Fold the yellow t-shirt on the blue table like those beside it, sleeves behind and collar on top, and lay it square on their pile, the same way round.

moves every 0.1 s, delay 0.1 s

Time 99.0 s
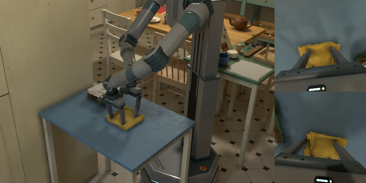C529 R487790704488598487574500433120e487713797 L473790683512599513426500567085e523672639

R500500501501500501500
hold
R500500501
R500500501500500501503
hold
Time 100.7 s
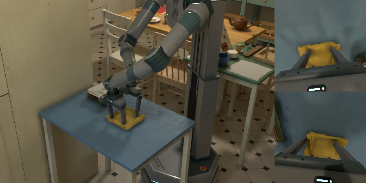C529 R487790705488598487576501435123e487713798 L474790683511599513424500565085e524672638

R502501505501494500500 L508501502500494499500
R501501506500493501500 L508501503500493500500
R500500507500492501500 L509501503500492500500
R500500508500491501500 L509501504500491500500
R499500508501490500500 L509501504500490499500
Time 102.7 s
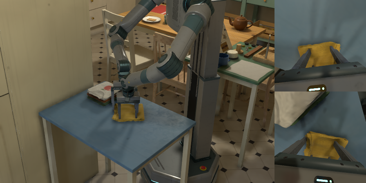C529 R481790717501598482599501510122e470703811 L488790692498599517401500489085e539677631

R497501512500479500500 L515501520500478500500
R497500512500479501510 L516502521500479500500
R499500513500480501500 L515501522501480500500
R501500513500481501500 L516501523501481500500
R502500513500482501500e491490503 L515501524500482500500
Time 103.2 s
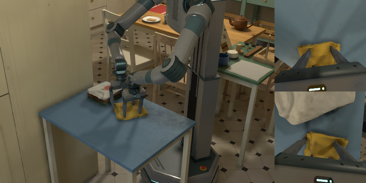C529 R480790721506598483592501540122e466698813 L494790700493599515409500459085e544682631

R503500514500483500500 L515501524500483500500
R504500514500484500500 L515501525500484500500
R505501515500485500500 L515502525500486500500
R506500515500486501500 L515502525500487500500
R507500515500488501500 L514501524500488500500
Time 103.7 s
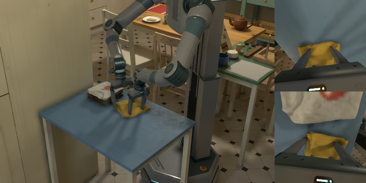C529 R481790727510598486579501561122e463695816 L500790710489598514421500438085e547690634

R508500515500489501500 L515501523500489500500
R508501515499490500500 L514501522500490500500
R509500515499491500500 L513502522500492500500e500514512
R508500516 L512502521500494500500
R509500516500497500500 L511501520
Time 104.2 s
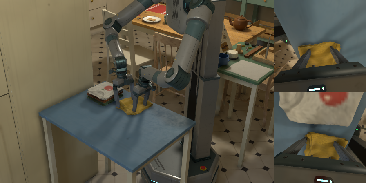C529 R484790733512598487568501573122e461694819 L505790719487598512432500427085e550697639

R509501516 L510501518
R509501516 L510501517
R509500515 L510501515
R509500514 L509501514
R509500513 L509502514
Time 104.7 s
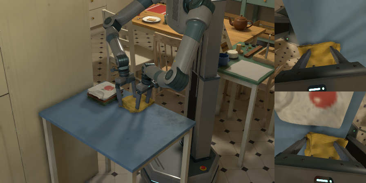C529 R488790739513598488566500575122e461694824 L509790726487598511434500425085e549701643

R508501512 L508502512
R508501511 L508501511
R508501509 L508501510
R507500508 L508501509
R506500507 L507502507
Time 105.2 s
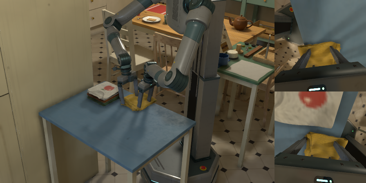C529 R491790743513598488566500575122e462695828 L512790730487598511434500425085e549704646

R504500505
L503501503
hold
hold
hold
R503500502 L503502503
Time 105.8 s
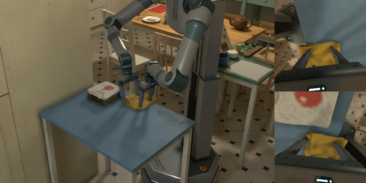C529 R492790745513598488566500575122e462695830 L514790732487598511434500425085e550705646

R504500504 L504502504
R505500505 L506501506
R505500506 L506501507
R505501505499499501500 L506502506
R505500504 L505501505
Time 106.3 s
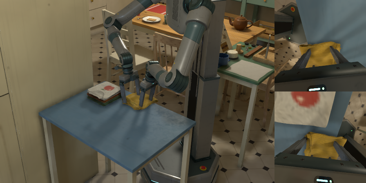C529 R493790747513598488566500575122e462695831 L515790733487598511434500425085e550706647

R504498503 L504500503
R502496502 L503497502
R501492501 L501493501
R501488500500500500493 L501488500500500500497
R502484501499500501500 L501487499
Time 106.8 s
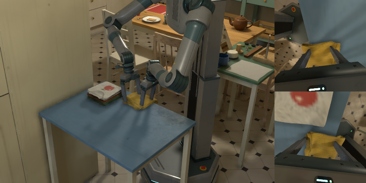C529 R494789747512598488566501575122e462695832 L516789734487598511434500425085e550706648

R503483501497500502487 L501487498e494493496
R503482502496500504500 L502487498
R504481502495500504493 L502486498
R505479502494500505500 L502484497
R507478503494500505493e498495511 L502483495
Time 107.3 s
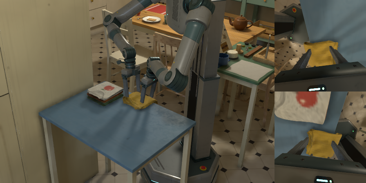C529 R495781748508598483566507575102e461693835 L516783733487598512434500425082e549704646

R508478504494501507500e499497510 L502482494
R510478504493501509492 L503481493500500500497
R512479506493502511500 L502480492
R514481507492502512491 L502480492501500501495
R517483507492502513500 L501480490501500502500
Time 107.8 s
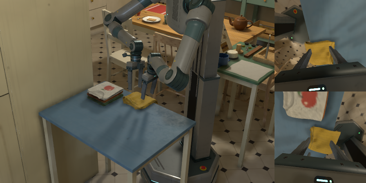C529 R499772749496596473565523573078e461693840 L517775730487598512434500425077e549700642

R519486508492503514493 L501481489502500503500
R522489510491503514500 L501481487503500504500
R523493511491503515495 L500482485504500504497
R525496513491503515500 L500483483504500504500
R526499513490503516500 L499484482504500504500
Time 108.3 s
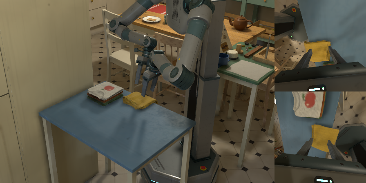C529 R507767753475589462560545566066e469702844 L517768725482597516434500425074e554694635

R526502514490503516500 L499485481504500504500
R526504515489503515497e535528512 L498486479504501505496
R525506516488502514500 L498488478503501505500
R524508515487501513500e537521526 L498489477503500505500
R522511515486500513500e542519534 L498490477504500504500
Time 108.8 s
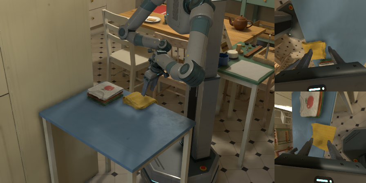C529 R518769759455575451550567555063e484715848 L516762715476595521433500426070e564685625

R521512514486500512500e543517537 L498491477504500504496
R519513514487500512500e538513532 L498492477504500504500
R516514512487499512500e535510527 L498493477503500504500
R513515510488499511500 L497493476503500504500
R511516509488499511500 L497494477503500504497
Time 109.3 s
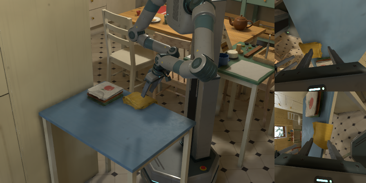C529 R526775764443554438537584540063e502723861 L515758705470592526433500425066e575674618

R508516507488500510500e524507509 L498495478503500504500
R506516505489500509500e526507510 L498495480503501504500
R504515504490500508500e523507506 L498496481503500503500
R503515503491500508500 L498496483502500503500
R501514502492500508500 L498496484502500503500
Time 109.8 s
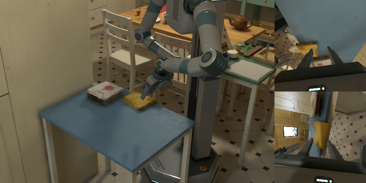C529 R529782767437535431524594526063e513726866 L514756696466589531433500426063e584665614

R500512501493500507500 L498496485502500502497
R500511501494500505500 L499497487502500502500
R501509501495500504500 L499497490
R501506501496500503500 L500498494
R501502501 L500499498500500501500
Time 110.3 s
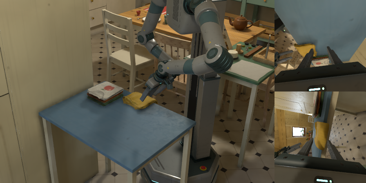C529 R529787766434522428515598516063e518729863 L513755689463587533433500426060e590660612

hold
hold
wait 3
R499500501
L500499503
R499500502
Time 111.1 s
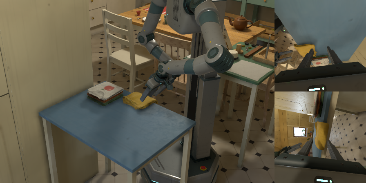C529 R529787767434520428514598515063e519729862 L513756689463587533433500426060e590660612

hold
R500500502
hold
hold
R500502501500500501512
R499504501499500501527
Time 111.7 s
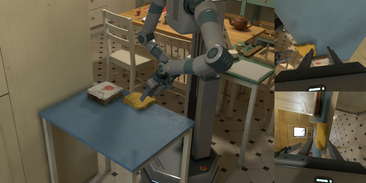C529 R528788767434520428514598515063e518729863 L512756690463587533433500426060e590660612

R498506501498500502500
R497507500497500502505
R495508499498500502500
R494507496498500502500
R492505492498500502500
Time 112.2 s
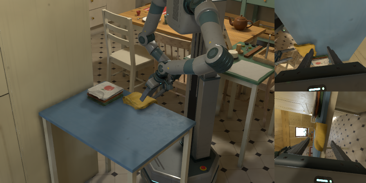C529 R527791766434517427511599512095e520730861 L512756690463587533433500426060e590660612

R489503488
R487501486499500501500
R486500485
R487500485e491500488
R487500486
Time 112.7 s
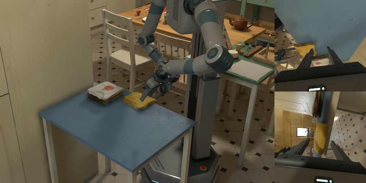C529 R522792761433514427509599510095e518731857 L512756689463587533433500426060e590660612

R488500487
R489500489
R490499490
R492499491
R493500492
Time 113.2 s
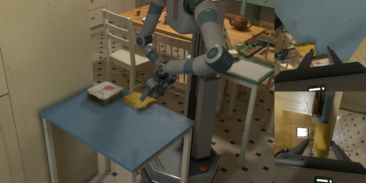C529 R516792755433514427509599510095e515731853 L512756689463587533433500426060e590660612

R495500494
R496500497
hold
hold
R501499501500500500485
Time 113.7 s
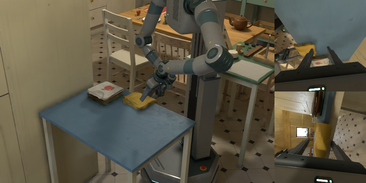C529 R514792753433514427509599511095e514731852 L512756689463587533433500426060e590660612

hold
hold
hold
R500499501499500500480
hold
hold
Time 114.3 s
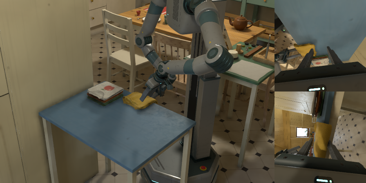C529 R515792753433514427510599511060e514731852 L512756689463587533433500426060e590660612

hold
R501500501500500500482
hold
R501500501500500500484
R500498501
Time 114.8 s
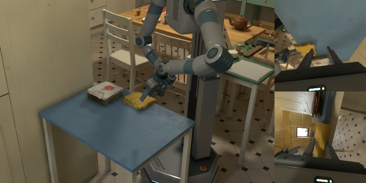C529 R515792753433514427510599510042e514731852 L512756689463587533433500426060e590660612

R500497500500500500490
R500497500500500500490
R500499501500500500494
R500499501
hold
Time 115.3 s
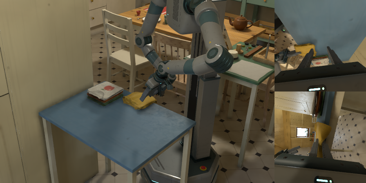C529 R514792753433514427510599510015e514731852 L512756690463587533433500426060e590660612

hold
R500499501500500501494
R500499501500500501494
hold
hold
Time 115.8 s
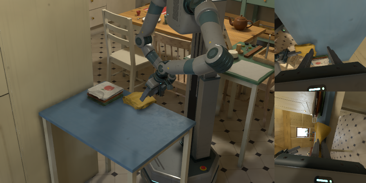C529 R514791753433514427509599510009e514731852 L512756689463587533433500426060e590660612

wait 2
R500495500502500498500
R500490500504500496500
R500485500506500494500e484492510
R500483500508500493500
R499482500509500492500
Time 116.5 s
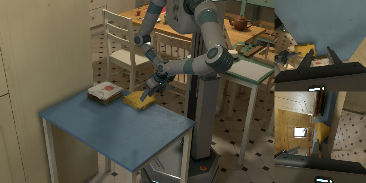C529 R514788753434521428514598515008e512729854 L512756690463587533433500426060e590660612

R498481499509500491500
R497480498510500491500
R497479497511500490500
R496478496512500489500
R495478495512500488500e478490496
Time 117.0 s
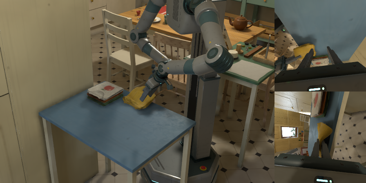C529 R513780752438541433527591530008e505725858 L512756690463587533433500426060e590660612

R495478493513500488500
R493478493514500488500
R493477491514499487500
R492477490515499486500
R491477489515500486500
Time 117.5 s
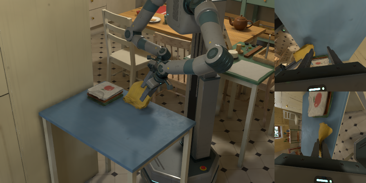C529 R510771748448564443543577547008e495721855 L512756689463587533433500426060e590660612

R490479489516500486500
R489481488516500486500e471486461
R488484487516500486500
R488486486516500486500
R487487486516500486500
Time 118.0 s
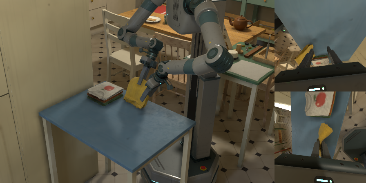C529 R505763742464585461557553563008e483716841 L512756689463587533433500426060e590660612

R487487486515500486500
R487485485515500487500
R487483485514500488500
R486480485512500489500
R486476486511500490500e480476467
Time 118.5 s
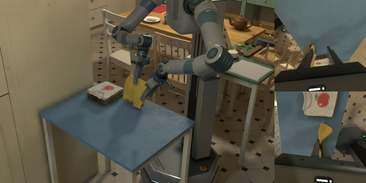C529 R499757736482596481565527572008e474709825 L512756689463587533433500426060e590660612

R486473487509500491500e473465468
R487471491508500492500e469458472
R487470495507500494500e469455478
R488470499505500495500e472456484
R489470501504500496500e474457489
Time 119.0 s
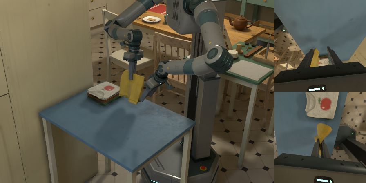C529 R492746731494600493567509574008e463695812 L512756689463587533433500426060e590660612

R490472504503500497500e476458493
R491475504503500498500e479461495
R494483504e486472497
R497491503501500499500
R500497502
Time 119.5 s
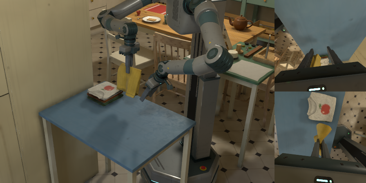C529 R488736731497600497567504574008e454678809 L512756689463587533433500426060e590660612

hold
hold
hold
hold
hold
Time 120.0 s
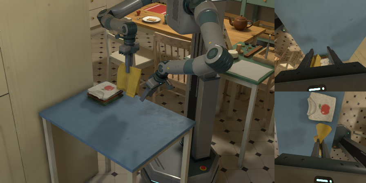C529 R488736732497600497567504574008e453677809 L512756689463587533433500426060e590660612

hold
hold
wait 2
R499499502500505499500
R498498503500509499500
R497498504500513500500
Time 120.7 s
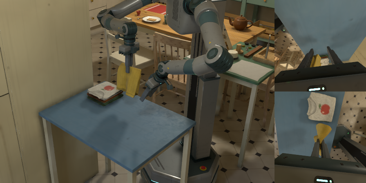C529 R488736731497600497568504573008e453677809 L512756689463587533433500426060e590660612

R497498504499514500500
R497498504499515500500
R496497504499516500500
R496497504500516500500e497496503
R496497504500517500500e494489503
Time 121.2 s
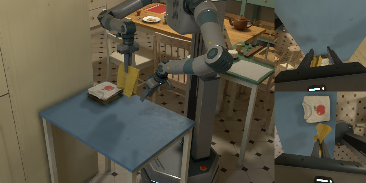C529 R487735733497600497582504558008e454679811 L512756690463587533433500426060e590660612

R496497505499518500500e494489504
R496497505499519499500
R496497505499519499500
R495497505499519499500
R495497504499520500500
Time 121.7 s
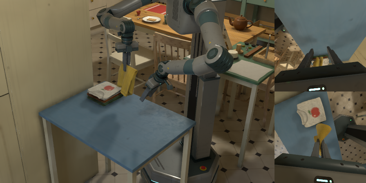C529 R485734734497600497594504534008e452677813 L512756689463587533433500426060e590660612

R495497505499521500500
R495497505499521500500e498498505
R495497505499522500500e494491507
R495497505499522500500e494491507
R495497505499522499500
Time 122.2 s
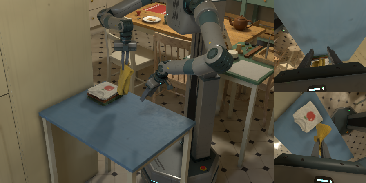C529 R482733736496600496600504504008e452677816 L512756689463587533433500426060e590660612

R495497505499523499500
R494498505498523499500
R494498505498524500500
R494499506498524500500e499500507
R494499506499524499500e496492506
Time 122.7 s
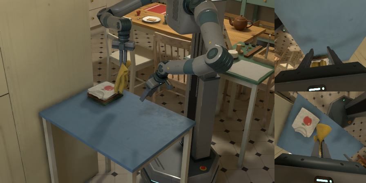C529 R479732737496600495595503470008e452678819 L512756689463587533433500426060e590660612

R494499506499524499500e496493507
R494499505498524499500e499500507
R495500505498524499500
R494499506498524499500
R494499506499524499500
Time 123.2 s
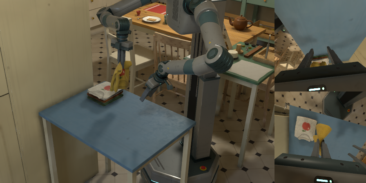C529 R476733739495600495579500438008e452678822 L512756689463587533433500426060e590660612

R494499506499524499500e501503506
R494499505498524499500e497493506
R494499505498525499500e496492507
R494499505498524499500
R495500506498524499500
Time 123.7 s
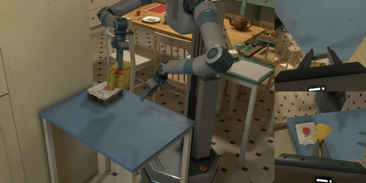C529 R474732741495600494551498414008e452678825 L512755689463587533433500426060e590660612

R494499506498523499500
R494499506498523499500
R494499505498523499500
R495500505499523499500e500500504
R495499505499522499500e496492504
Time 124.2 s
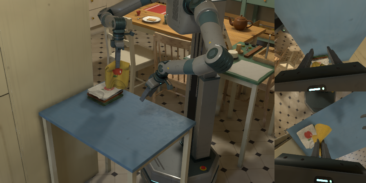C529 R471733743495600493519495402008e453681828 L512756690463587533433500426060e590660612

R494498505498522500500e496491505
R495499505498521499500
R495499505498521499500
R496499505498520499500
R495499504498519499500
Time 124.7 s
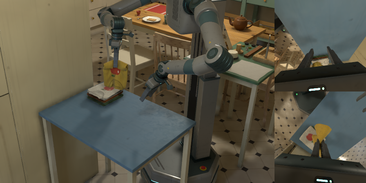C529 R468733744494600493486492401008e452679830 L512756689463587533433500426060e590660612

R496499504498519499500
R495499504499518499500
R496499505499518499500
R496500505499517499500
R496499504498517500500
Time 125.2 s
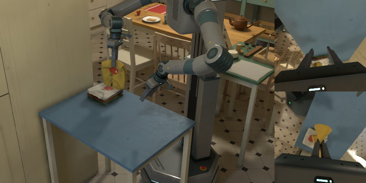C529 R466733746494600493459491409008e454682832 L512756689463587533433500426060e590660612

R496499504498516500500
R497499504499515499500
R497499504499514499500e501502503
R497499503499513499500
R498499503499509500500
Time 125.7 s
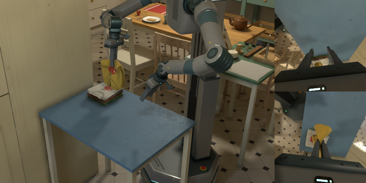C529 R464733747493599493439490421008e456685833 L512756690463587533433500426060e590660612

hold
hold
hold
hold
hold
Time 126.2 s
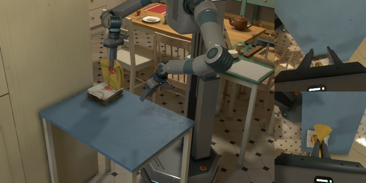C529 R464733747493599492433489426008e456685834 L512756689463587533433500426060e590660612

hold
hold
hold
hold
hold
